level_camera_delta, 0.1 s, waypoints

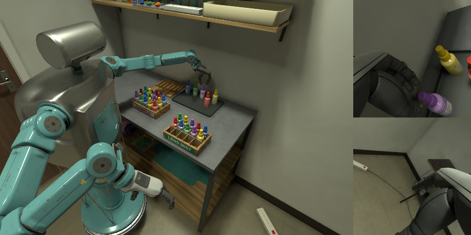R -71 551 285, 0 100 0, 99 0 -14, 96, tips 15 -12 123, 21 106 124, 4 106 125. L 201 619 1177, 0 100 0, -96 0 -27, 26, tips 15 -26 124, 24 -68 125, 6 -67 125. Base. Camera 752, 1 62 78, 100 -1 0

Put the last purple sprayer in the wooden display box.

R500500500500500500500 L500509500500501500499t500500500i501501500m500500500 B500500500
